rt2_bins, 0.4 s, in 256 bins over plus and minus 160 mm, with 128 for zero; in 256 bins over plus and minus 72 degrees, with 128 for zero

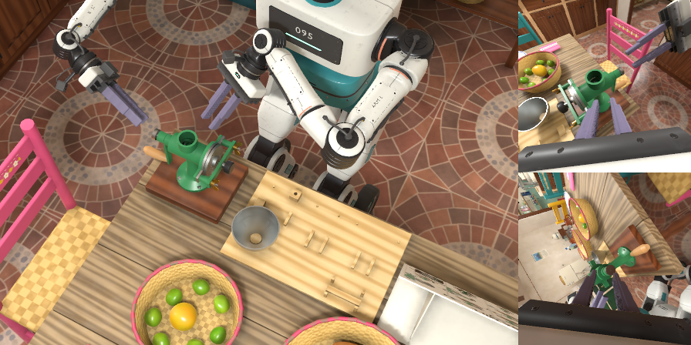R 481 -272 201, 11 90 -41, -62 -26 -74, 38. L 389 -116 210, 58 -29 -76, -39 -92 5, 26. Base. Camera 1127 525 1664, -41 -27 -87, -55 84 -1

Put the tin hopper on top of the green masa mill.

0 127 124 143 98 94 142 179 157 195 139 128 134 131 203 128 128 128
